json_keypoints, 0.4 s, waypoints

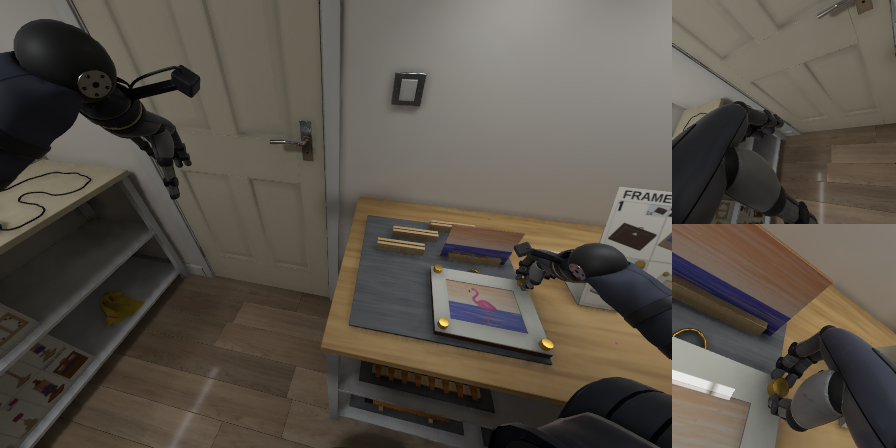R 363 -597 45, 0 1 -100, 77 -64 -1, 13, tips 14 32 124, 24 60 125, 5 59 125, -10 42 56, -22 41 51. L 610 141 341, 0 0 -100, -100 0 0, 96, tips 15 12 123, 21 -106 124, 4 -106 125, -13 -107 122, -28 -104 102. Base. Camera 131 -24 586, 72 -21 -66, -28 -96 0
{"right": {"points": [362.7, -598.2, 164.8, 350.0, -586.7, 44.9, 375.2, -607.7, 44.7], "thumb": [14.5, 31.9, 123.8], "index": [23.5, 60.2, 125.4], "middle": [5.4, 59.2, 125.1], "ring": [-10.1, 42.1, 56.2], "little": [-21.7, 41.4, 51.1]}, "left": {"points": [609.5, 141.3, 461.3, 551.6, 141.0, 341.2, 667.6, 141.6, 341.3], "thumb": [15.1, 12.0, 123.1], "index": [21.1, -105.7, 124.2], "middle": [4.0, -106.2, 125.3], "ring": [-12.5, -106.9, 121.5], "little": [-28.1, -104.4, 102.2]}, "base": [0.0, 0.0, 0.000]}

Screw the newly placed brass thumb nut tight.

{"right": {"points": [364.2, -598.4, 165.7, 363.5, -587.8, 45.7, 364.6, -608.1, 45.6], "thumb": [16.9, 45.8, 119.5], "index": [22.1, 53.0, 123.2], "middle": [5.5, 54.0, 122.5], "ring": [-10.6, 41.7, 56.6], "little": [-21.2, 41.0, 51.5]}, "left": {"points": [609.6, 141.6, 461.1, 551.6, 141.3, 341.0, 667.6, 141.8, 341.1]}, "base": [-0.1, 0.0, 0.000]}
